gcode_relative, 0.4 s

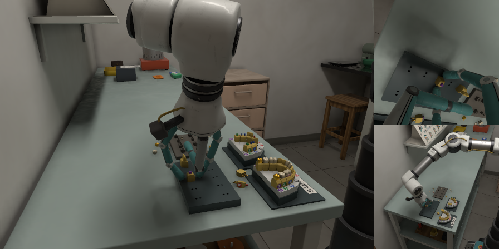R 528 77 27, 2 -34 -94, 6 -94 34, 50, tips 0 53 154, 18 10 200, -18 10 200. Base. Camera 606 518 311, -15 -92 -36, -99 16 -1

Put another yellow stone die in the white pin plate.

G91 G1 X0.0 Y0.0 Z0.0 A0.0 B0.0 C0.0 S44.9
M100 (index) -3.1 -2.7 1.0
M100 (middle) 2.7 -1.5 1.7
